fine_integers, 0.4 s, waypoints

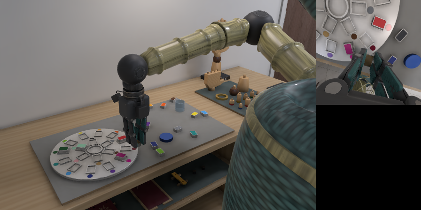R 550 129 75, -1 0 -100, 15 -99 0, 20. Camera -166 452 578, 78 -44 -44, -49 -87 0
55003,12907,7545,31318,2359,-113,1966

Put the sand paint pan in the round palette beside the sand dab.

57282,22326,7233,31461,-1290,-18,1580
